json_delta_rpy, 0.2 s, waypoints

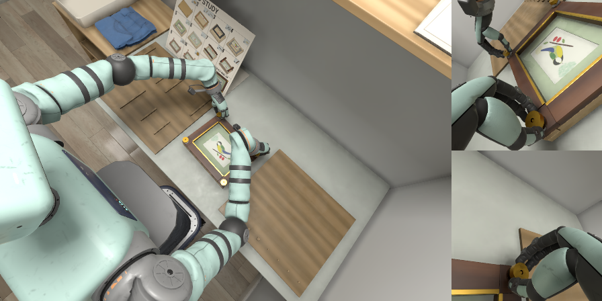R 539 -171 58, 0 1 -100, 76 -65 0, 17, tips 13 23 104, 20 52 105, 5 54 105. L 560 65 58, 0 -1 -100, 1 100 -1, 16, tips 12 -25 104, 20 -55 105, 4 -53 105. Base. Camera 183 -228 871, 31 18 -93, 68 -73 8

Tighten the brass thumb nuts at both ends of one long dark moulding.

{"right": {"position": {"x": -0.7, "y": 0.6, "z": 1.2}, "rotation": {"roll": -0.6, "pitch": 0.1, "yaw": -18.7}, "grip": 0.03, "thumb": {"thumb_x": 1.4, "thumb_y": 14.6, "thumb_z": -4.7}, "index": {"index_x": -1.4, "index_y": -7.5, "index_z": -2.5}, "middle": {"middle_x": -0.2, "middle_y": -6.5, "middle_z": -2.7}}, "left": {"position": {"x": -0.5, "y": 0.4, "z": -0.5}, "rotation": {"roll": 0.3, "pitch": 0.0, "yaw": 0.1}, "grip": 0.02, "thumb": {"thumb_x": 1.7, "thumb_y": -13.3, "thumb_z": -4.6}, "index": {"index_x": -1.4, "index_y": 9.5, "index_z": -2.8}, "middle": {"middle_x": 0.6, "middle_y": 5.7, "middle_z": -3.0}}, "base": {"forward": 0.0, "left": -0.1, "turn_left": 0.0}}
